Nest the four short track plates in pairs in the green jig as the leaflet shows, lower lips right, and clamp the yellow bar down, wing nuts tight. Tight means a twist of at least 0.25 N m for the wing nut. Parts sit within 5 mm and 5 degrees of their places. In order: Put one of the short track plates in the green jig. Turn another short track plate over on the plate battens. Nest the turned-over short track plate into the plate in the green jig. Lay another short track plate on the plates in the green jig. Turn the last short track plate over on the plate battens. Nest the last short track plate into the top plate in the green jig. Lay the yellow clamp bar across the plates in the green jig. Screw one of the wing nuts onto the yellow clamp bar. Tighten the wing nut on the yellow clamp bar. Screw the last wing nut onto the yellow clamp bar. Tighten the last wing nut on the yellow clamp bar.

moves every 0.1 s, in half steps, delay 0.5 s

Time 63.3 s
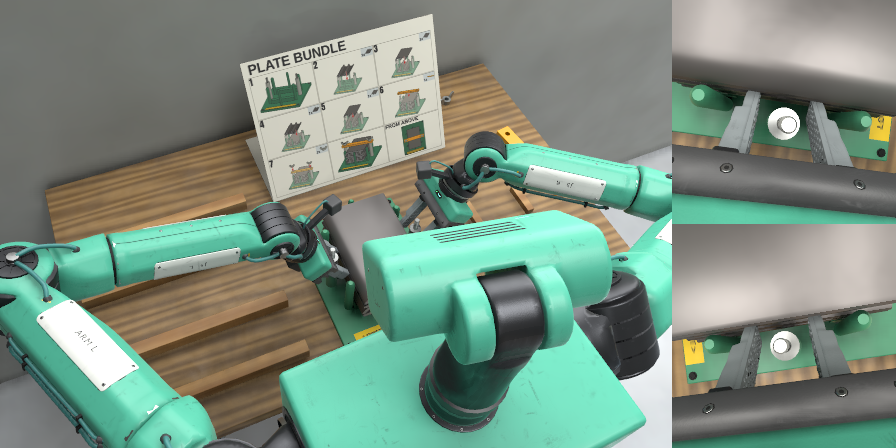C556 R541752416449583478461500592041e659707402 L508755400551583522540500408041e401683346

hold
hold
R498496496
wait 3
R510480504500498500515 L490482492
R525466513500500500500 L479464489e485474483
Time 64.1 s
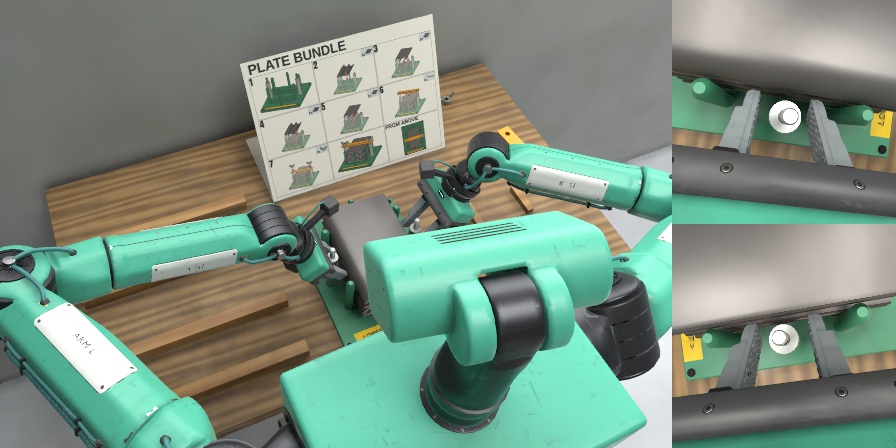C556 R542752416448583478461500592041e660707401 L507755400551583522540500408041e400684345

R545464532502506498500 L475452485e481468477
R564474551502516494500 L475452481e479470473
R583488574503532488500 L465458472
R594500592505548480500 L452466456
R600506596503560474500 L437472443498500502500
R600504596501568472500 L427472435498500504500
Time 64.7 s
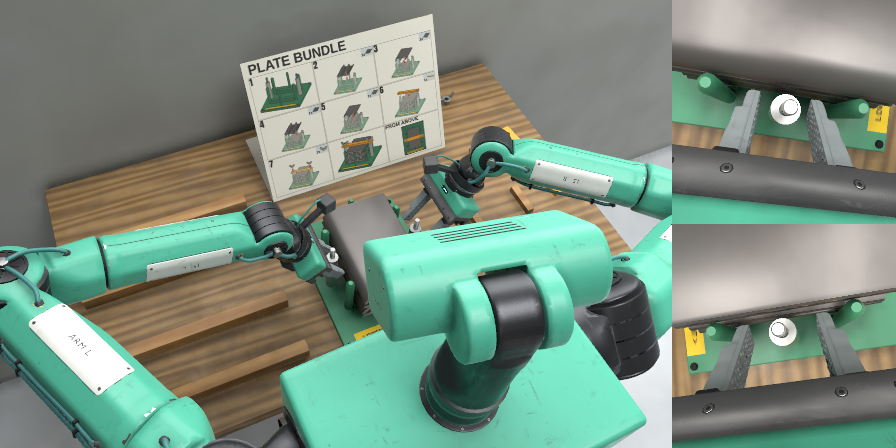C556 R544749418448583478461500592056e661704400 L505752399551583522540500408041e398681343

R605506597497576468500 L423472429498500504500e455478400
R607506597494578466500 L423474427498502504500e459482392
R606504593489578468500e489508517 L423474427496502504500e463486388
R604502591485576471500 L423474429496502504500e471492383
R604504589483572475500 L425476431498500504500e481494385
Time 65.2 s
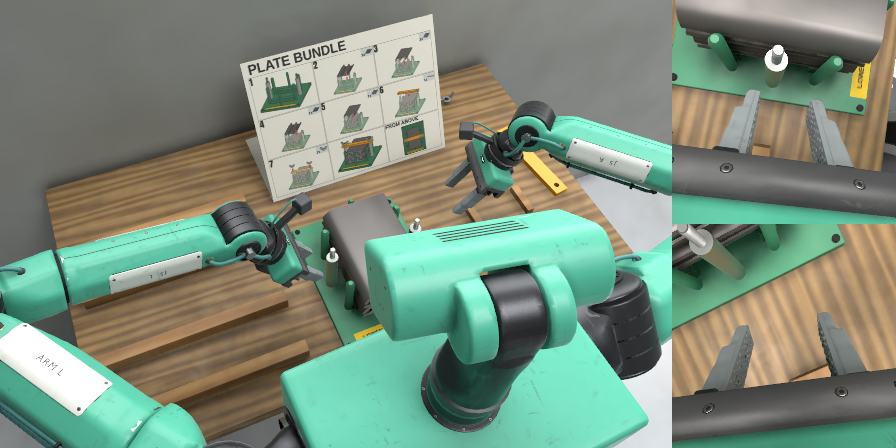C556 R566747437456590496492501600056e671691392 L495742390550583522540500408041e390675330

R602510585483564479500 L431480437498500504500
R592516578485552485500 L448482450
R577528567487538489500 L464488464
R552534546494522492500 L481494483
R527534525 L494498494
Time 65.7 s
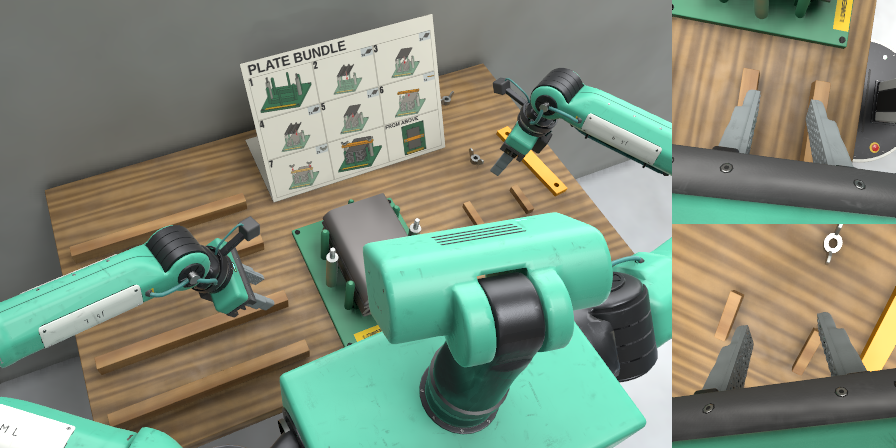C556 R592748460482598509552502585056e671690393 L476735374548585520539500408041e379671301

R508522508
R502506500
hold
hold
R500518498
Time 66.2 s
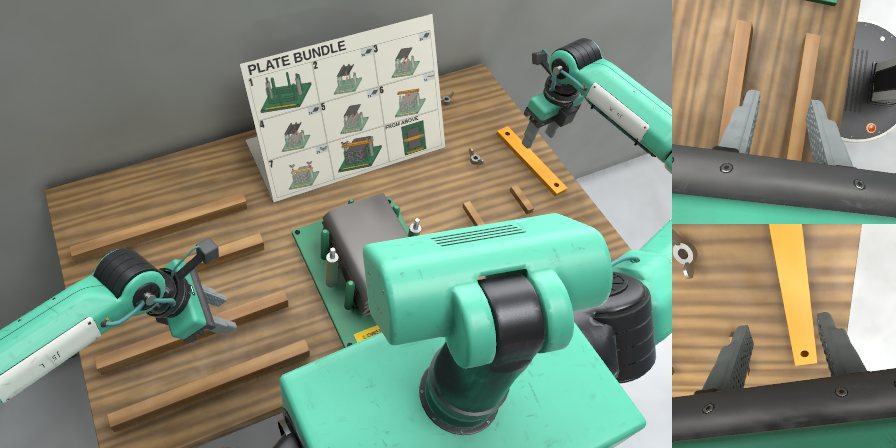C556 R617754481499600500586501550056e664696400 L462731362546586520539500408041e377672280

R500540500
R500556500500498500500 L500498498
R500560500
R500556498
R500544498
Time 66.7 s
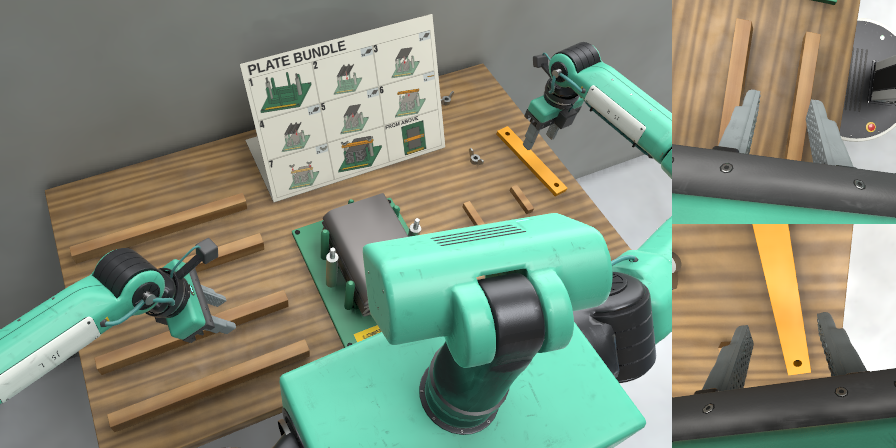C556 R618757482500600500587500550056e663697400 L462731362546587520539500408041e377672280

R500522498
R500506498
hold
hold
R500496498500500500460
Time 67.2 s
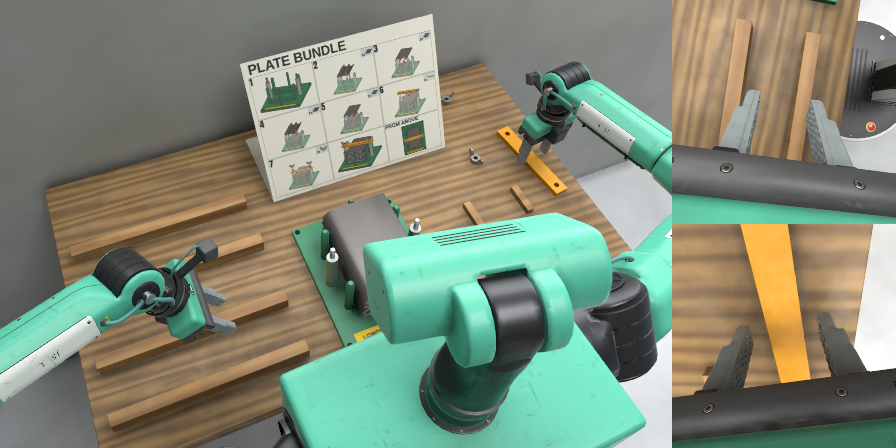C556 R618771483500600500586500551056e662701401 L462731362546587520539500408041e377672280

R500498498500500500460
R498498498500500500460
R500498498500500500490
R500494498500500500490
R500476496500500500490
R500450496
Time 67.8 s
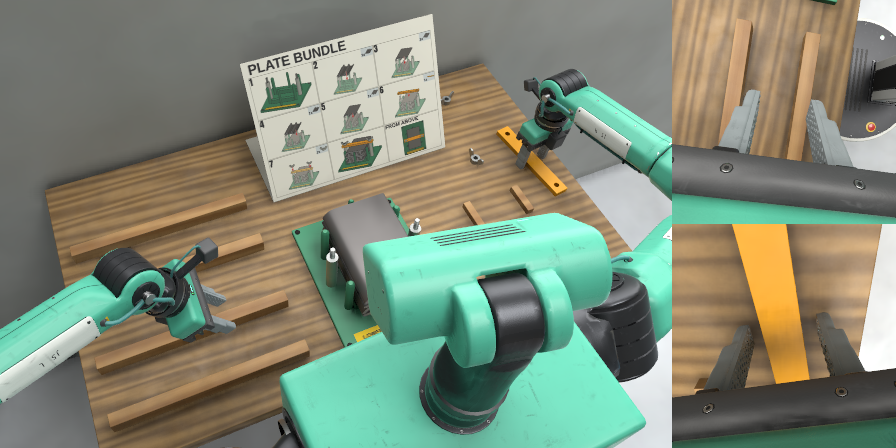C556 R619774483500600500586500551044e661702401 L462731362546587520539500408041e377672280

R498414498502496500500 L498498496500500500500
R496384496502492500500
R483368487500482500500
R469370473500472500500
R444392454500464500500
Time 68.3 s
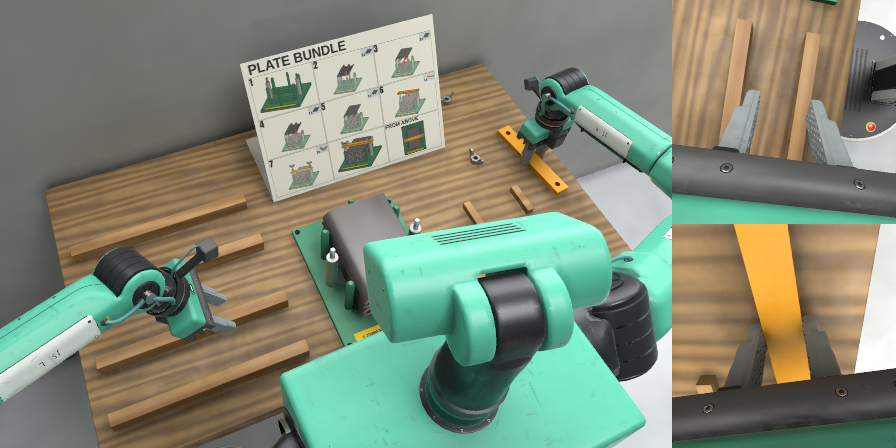C556 R619772482500600499586500551032e661702401 L462731362546587520539500408041e377672280

R421418436500460500500
R404452420500456500500
R394474413500452500500e489500513
R390490411500450500500
R390492411500448500500
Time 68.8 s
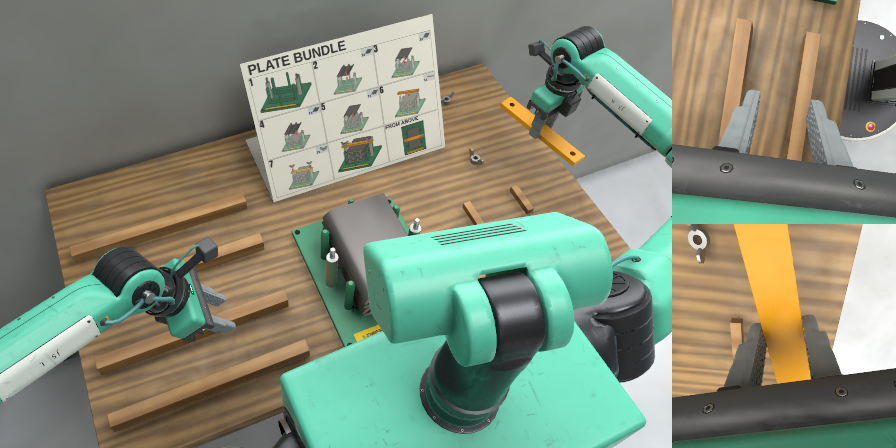C556 R614743479500600500577500564032e664695400 L462731362546587519539500408041e377672280

R390496409498446500500
R390496411498446502500
R388496409500446502500
R390496409500448502500
R392496411500452500500e424518551
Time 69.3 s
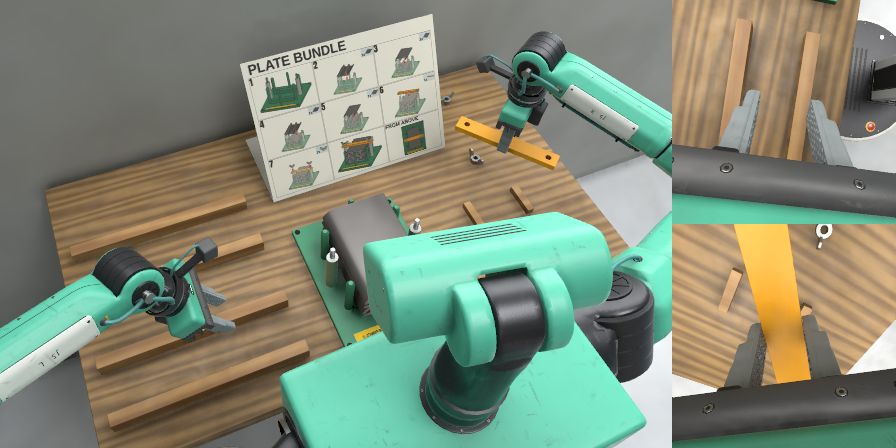C556 R588735459501600501544499590032e662693403 L462731362546587519539500408041e377672280

R390496411500454500500e414506556
R392494413500456500500e405490558
R392496411498460500500e398484557
R400496418498470500500e394484549
R410498424500476502500e400492539
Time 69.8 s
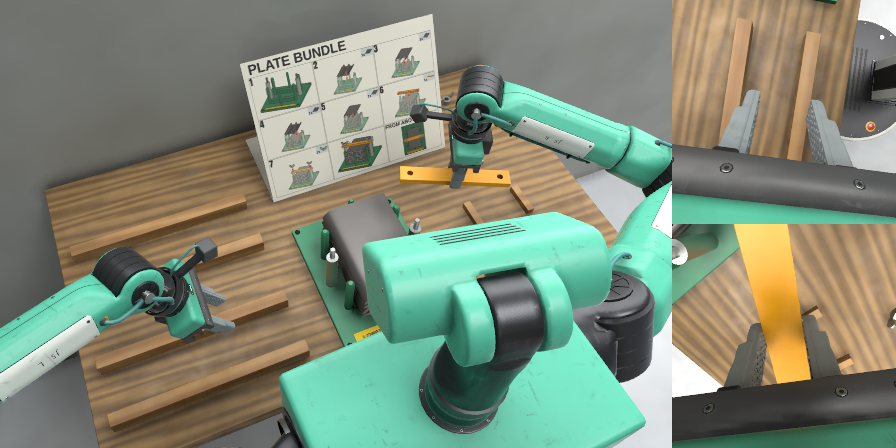C556 R560735437500600500498500600032e649701412 L462731362546587519539500408041e377672280

R435502445500486502500e423492526
R456502462e449482518
R479500481e474484509
Re490494502 L504498498
hold
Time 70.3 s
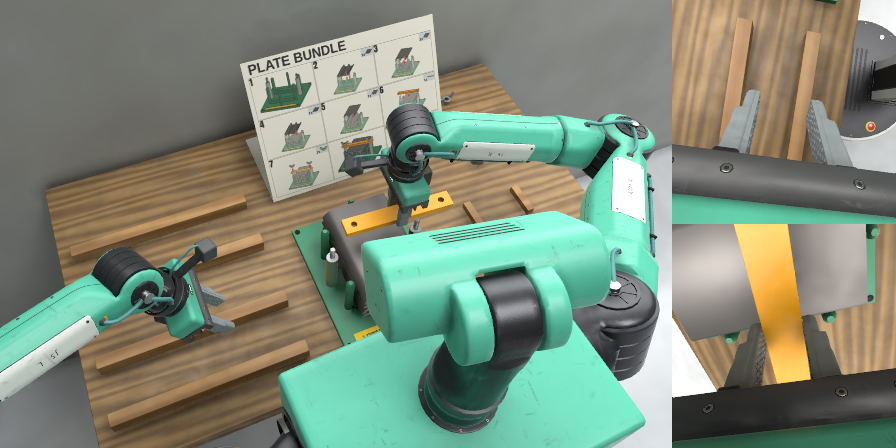C556 R532735415501600500464500593032e624699427 L462731362546587519539500408041e377671280

hold
hold
hold
R502496500
R504496500
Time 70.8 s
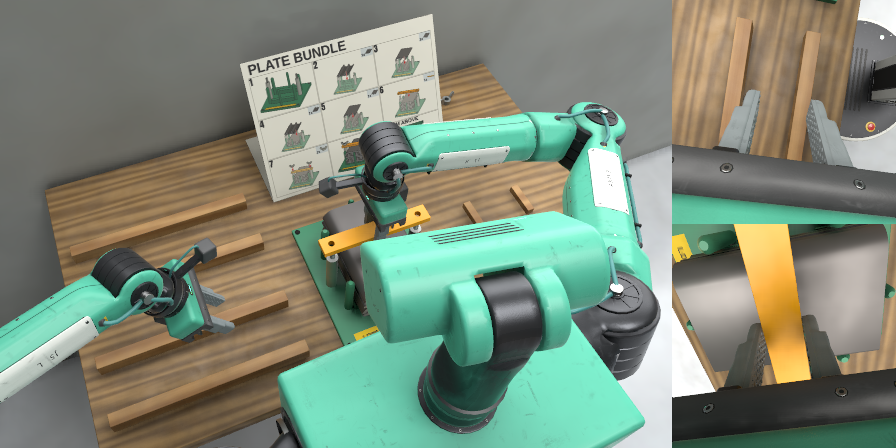C556 R523737409500600500460500592032e612697431 L462731362546587520539500408041e377671280

R504496500
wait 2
R502498498
R502500500
R502504500
R502506498
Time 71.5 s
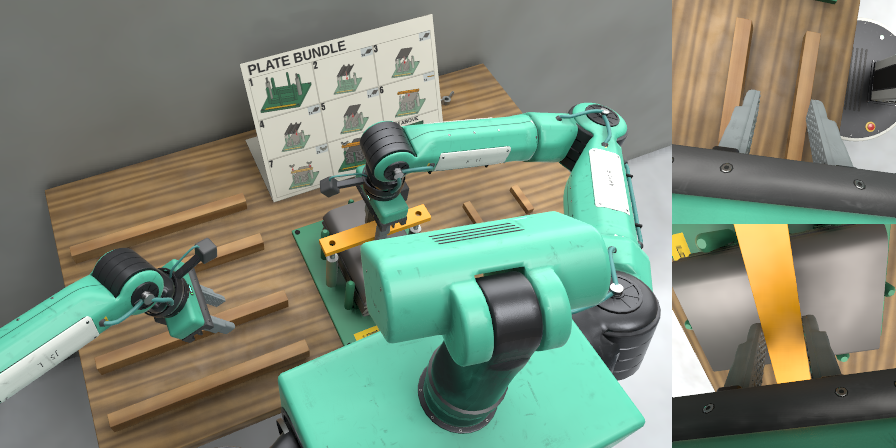C556 R524737409500600500461500592032e613697431 L462731362546587519539500408041e377671280

R502510498
R502512498
R502516498
R502520498
R502518498
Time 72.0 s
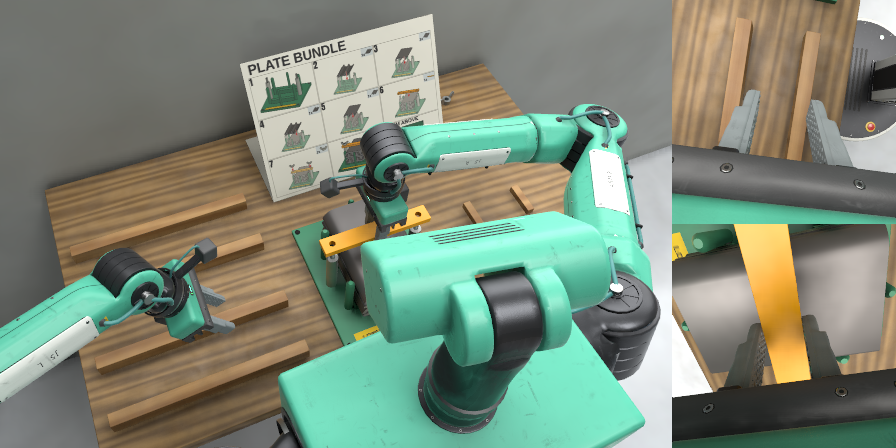C556 R524738409500600500461500592032e613697430 L462731362546587520539500408041e377671280

R502514498
R502508498
R502502498
hold
hold
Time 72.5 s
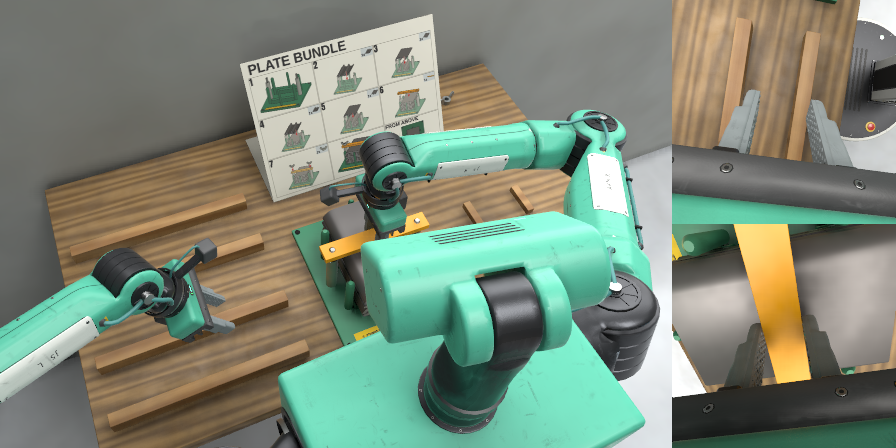C556 R524744409500600500461500592032e614700430 L462731362546587519539500408041e377671280

R500500498500500500512
hold
hold
R502498500
R504488500
R504470500
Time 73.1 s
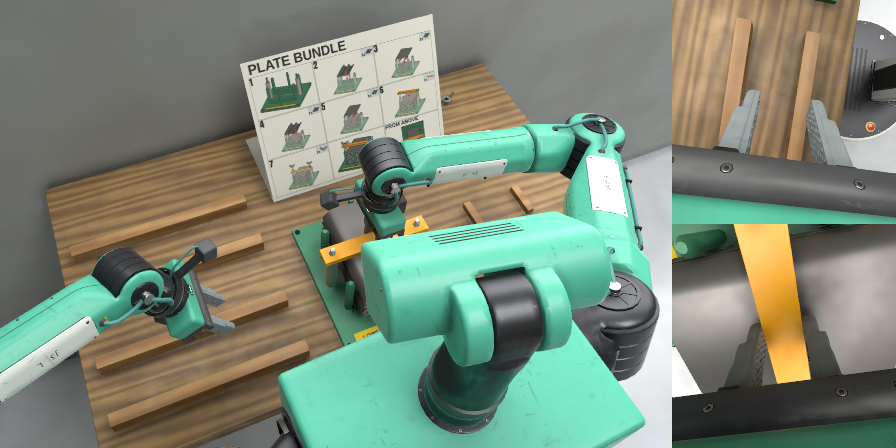C556 R524746409500600500461500592032e614701429 L462731362546587520539500408041e377671280

R508456506
R519452519500502500500
R536458538500510500500
R553472560500520500500
R568482579500532500500
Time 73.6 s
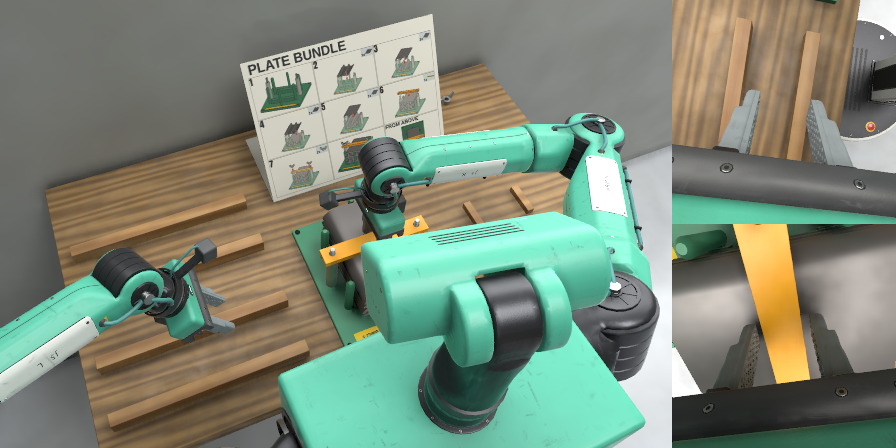C556 R524746409501600500461500592044e614701429 L462731362546587520539500408041e377671280

R578488591500542500500
R580492592500548500500e581480468
R582496596500554500500
R582496596500558500500
R580498596500562500500
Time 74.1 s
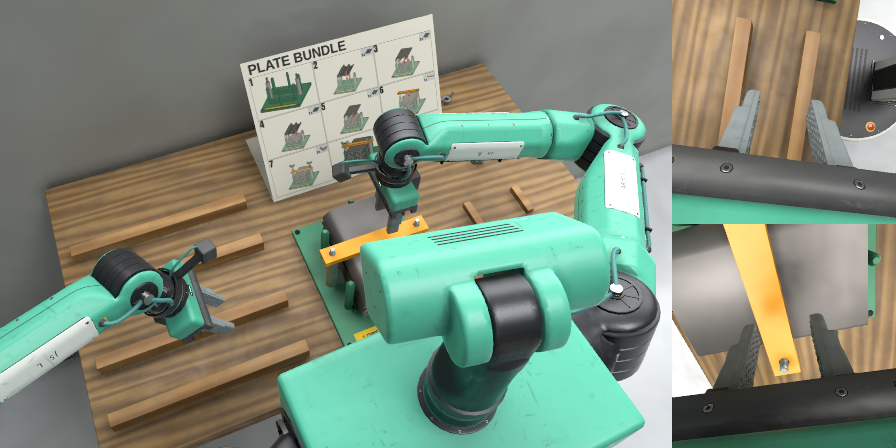C556 R531735417500600500467500594044e622695428 L462731362546586520539500408041e377671280

R580500596502562500500
R580502594502562498500
R580510592502560498500
R578522593500558500500
R574540587500554500500
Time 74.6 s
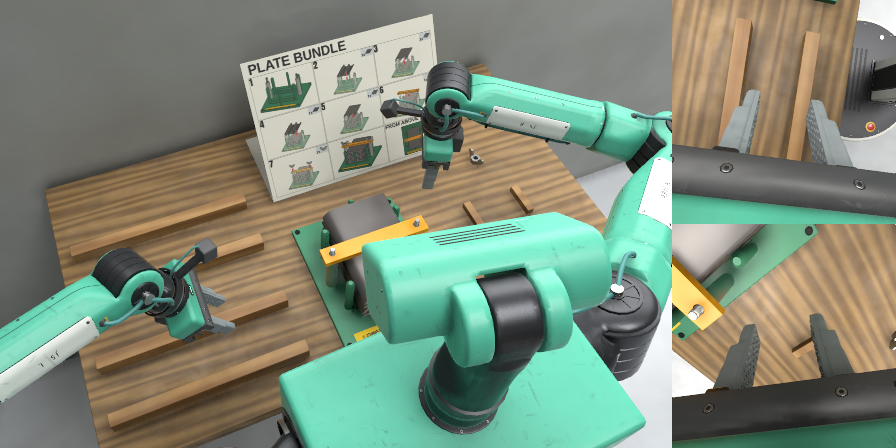C556 R552734442500600499512501599044e641691420 L462731362546587520539500408041e377672280

R566560577502548500500
R551576562502540498500e496514500
R536584544502530498500
R521578527502520500500
R509560512
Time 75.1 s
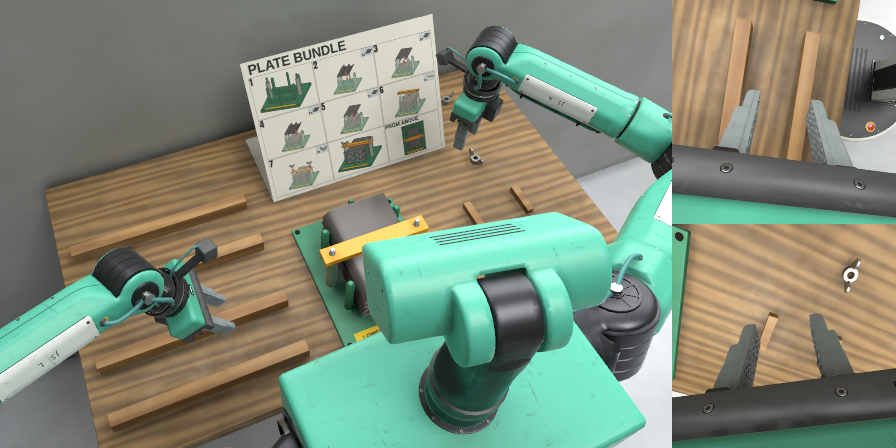C556 R571736464500600499558500581044e650690414 L462731362546587520539500408041e377672280

R502534502
R500514498
hold
hold
hold
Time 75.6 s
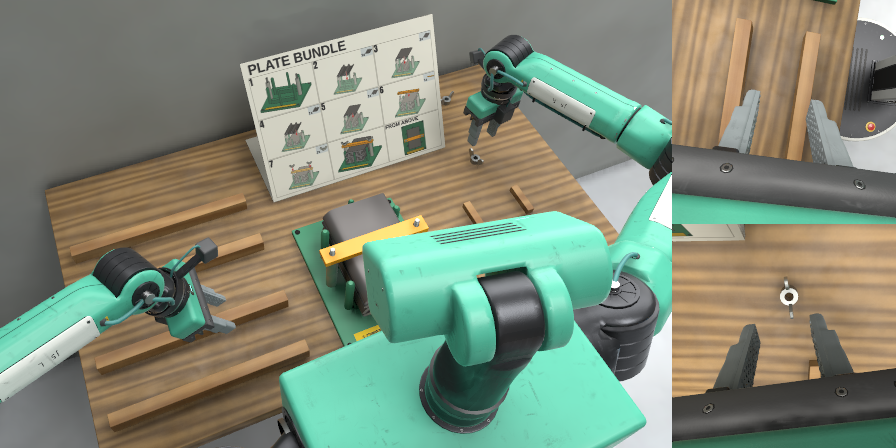C556 R586755482500600499585500553044e650694414 L462731362546587520539500408041e377671280

hold
hold
hold
R498496496
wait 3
R502516500
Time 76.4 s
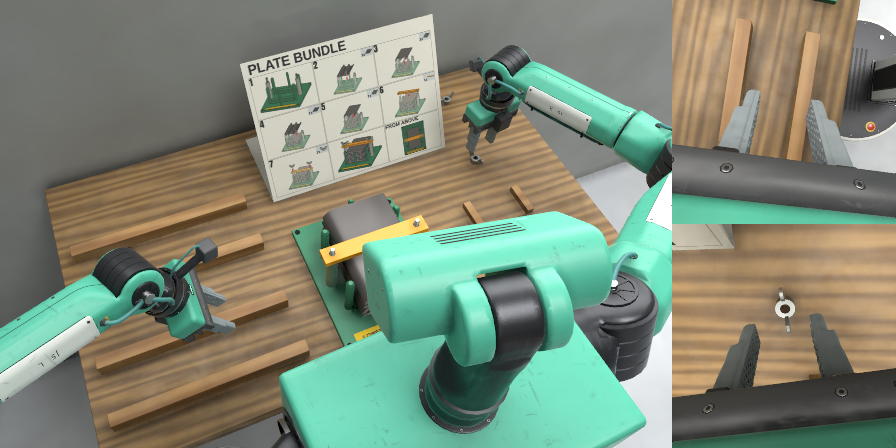C556 R586760482500600500585500553044e649696414 L462731362546587519539500408041e377671280

R504534500
R504546498
R502548500500500500500
R502546498
R500536498
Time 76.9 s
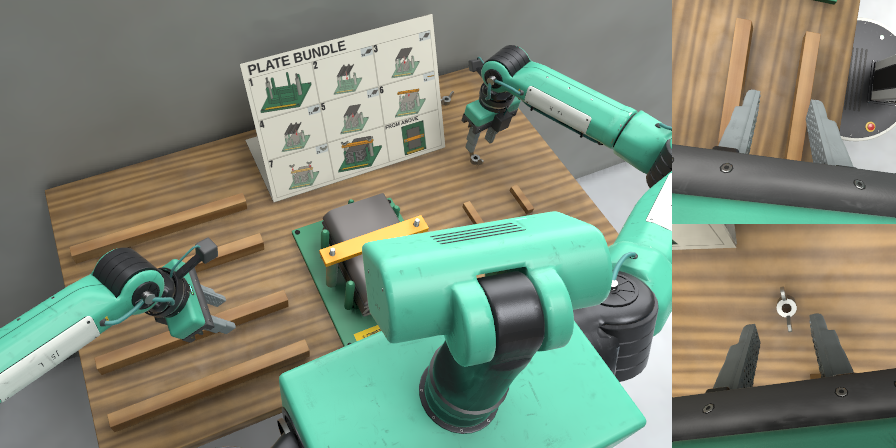C556 R586760482500600500585500553044e649696414 L462731362546587519539500408041e377671280

R502520498
hold
hold
hold
hold
